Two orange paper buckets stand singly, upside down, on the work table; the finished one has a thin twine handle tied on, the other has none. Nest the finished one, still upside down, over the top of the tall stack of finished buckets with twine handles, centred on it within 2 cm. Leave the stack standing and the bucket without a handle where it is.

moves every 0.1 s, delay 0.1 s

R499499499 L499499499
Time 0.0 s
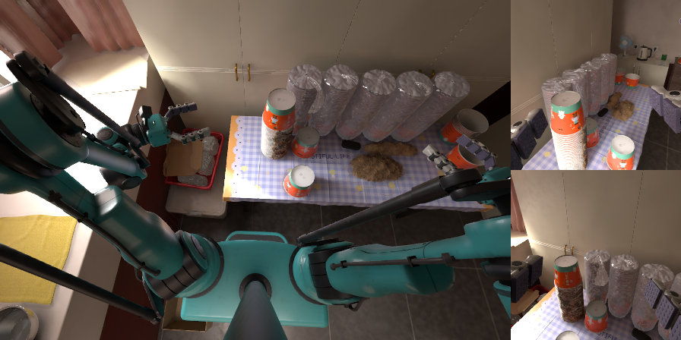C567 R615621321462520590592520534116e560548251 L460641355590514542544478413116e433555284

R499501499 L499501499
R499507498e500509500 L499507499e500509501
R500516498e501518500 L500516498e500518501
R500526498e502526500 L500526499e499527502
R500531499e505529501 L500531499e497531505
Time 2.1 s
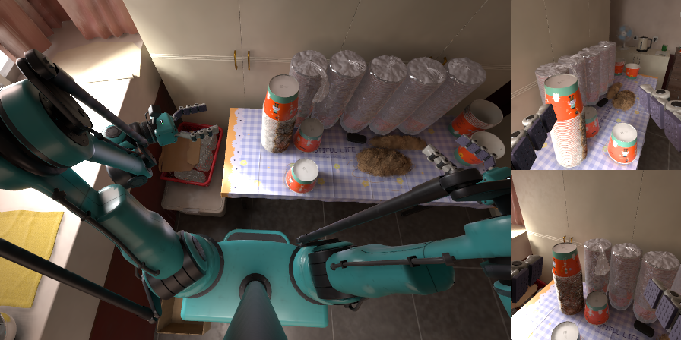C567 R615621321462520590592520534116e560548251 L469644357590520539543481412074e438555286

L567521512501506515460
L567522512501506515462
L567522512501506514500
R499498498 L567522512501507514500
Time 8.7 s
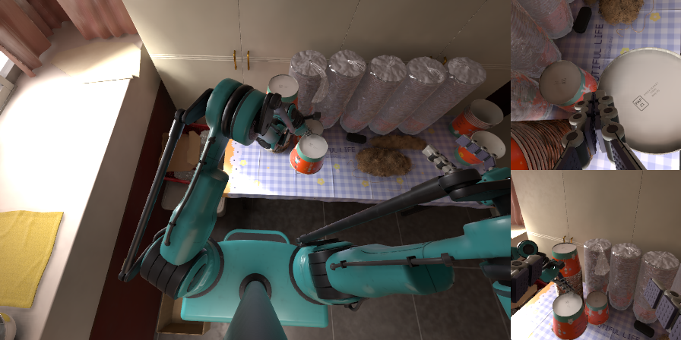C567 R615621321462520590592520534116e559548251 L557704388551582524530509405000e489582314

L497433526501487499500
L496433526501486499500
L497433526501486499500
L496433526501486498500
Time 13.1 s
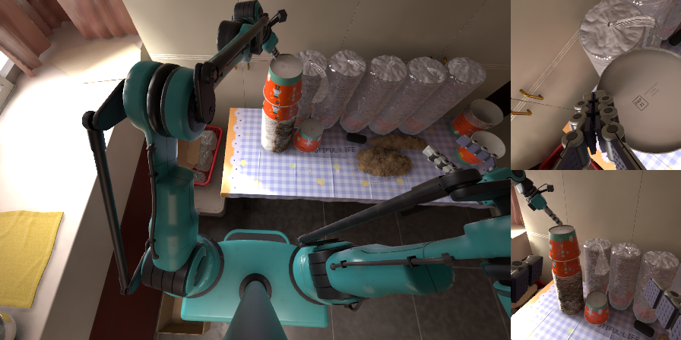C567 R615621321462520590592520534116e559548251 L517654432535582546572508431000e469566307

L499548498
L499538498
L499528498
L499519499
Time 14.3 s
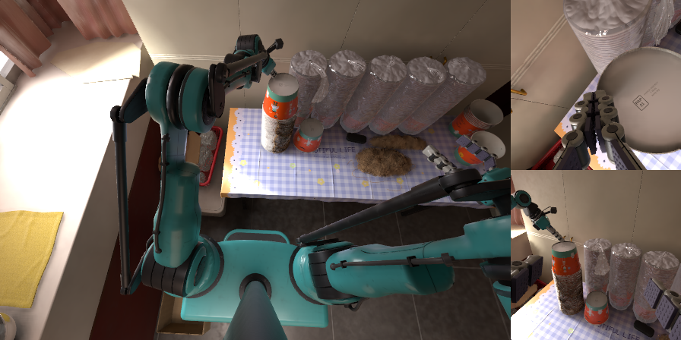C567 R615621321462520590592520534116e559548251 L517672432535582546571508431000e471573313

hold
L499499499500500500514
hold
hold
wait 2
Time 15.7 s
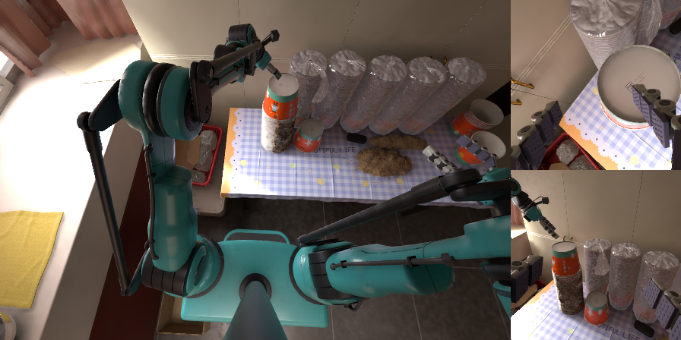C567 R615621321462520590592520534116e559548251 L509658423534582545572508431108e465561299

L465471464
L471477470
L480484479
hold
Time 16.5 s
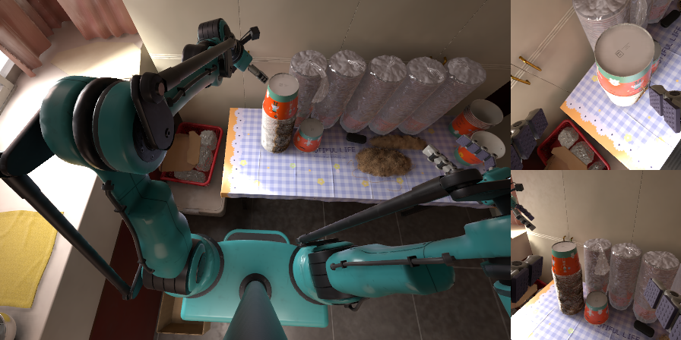C567 R615621321462520590592520534116e559548251 L497648411535582545571508431116e460553287

hold
hold
hold
hold
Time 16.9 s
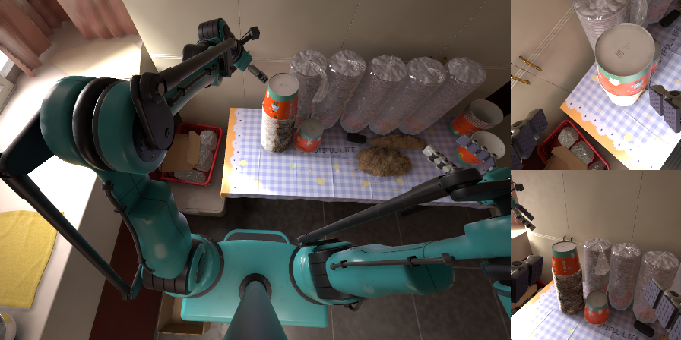C567 R615621321462520590592520534116e559548251 L497648411535582545572508431116e460553287

hold
hold
hold
hold
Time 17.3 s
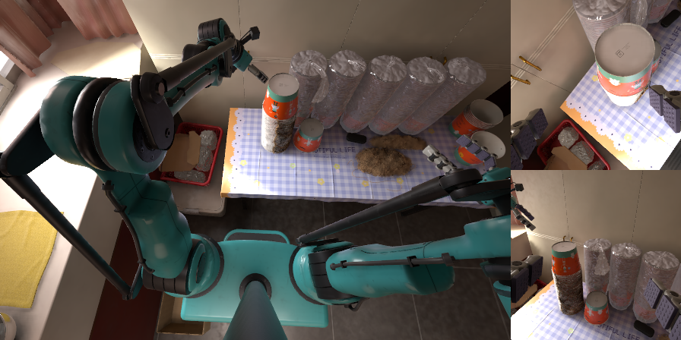C567 R615621321462520590592520534116e559548251 L497648411535582545572508431116e460553287

done
